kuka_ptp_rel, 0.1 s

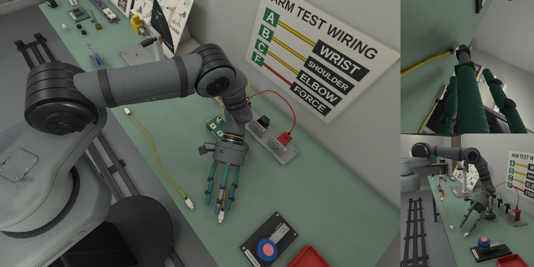R joints -25 47 87 74 -77 90 -13, 352 -231 50, -74 -50 -44, 30 -84 45, 60. Torso joints 812. Base. Camera 231 -270 706, 33 36 -87, 75 -67 1

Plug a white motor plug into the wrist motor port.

PTP_REL {A1 0.33, A2 -0.25, A3 0.27, A4 -0.41, A5 -0.07, A6 0.10, A7 -0.18}
GRIP(26.3)
